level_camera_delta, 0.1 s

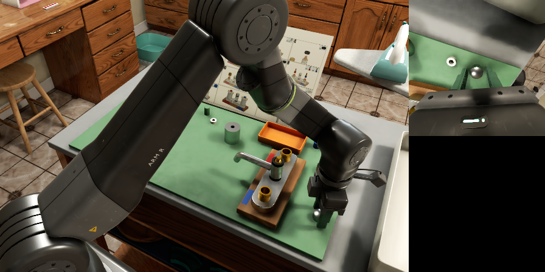R 274 688 498, 0 100 0, -10 0 -99, 44. Base. Camera 715, 0 66 75, 100 0 0

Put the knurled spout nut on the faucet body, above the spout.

R500500500500500500460 B500500500
